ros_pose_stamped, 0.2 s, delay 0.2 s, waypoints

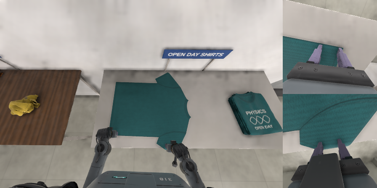R 120 -225 821, 0 0 -100, 3 -100 0, 50. L 195 231 821, 0 0 -100, -2 100 0, 50. Base. Head 2 69. Camera 216 2 1678, 36 1 -93, 3 -100 0
right_pose: {position: {x: 0.1203, y: -0.2250, z: 0.8213}, orientation: {x: 1.000, y: 0.015, z: 0.000, w: 0.001}}
right_gripper: {position: 0.0498}
left_pose: {position: {x: 0.1948, y: 0.2307, z: 0.8206}, orientation: {x: 0.012, y: -1.000, z: 0.000, w: 0.000}}
left_gripper: {position: 0.0502}
base: {forward: 0.0000, left: 0.0000, turn_left: 0.000}
head: {pan: 0.032, tilt: 1.200}

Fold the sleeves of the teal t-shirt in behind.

right_pose: {position: {x: 0.1206, y: -0.2250, z: 0.8177}, orientation: {x: 1.000, y: 0.012, z: 0.001, w: -0.002}}
left_pose: {position: {x: 0.1950, y: 0.2306, z: 0.8170}, orientation: {x: 0.013, y: -1.000, z: -0.001, w: 0.000}}
base: {forward: 0.0002, left: -0.0002, turn_left: 0.001}
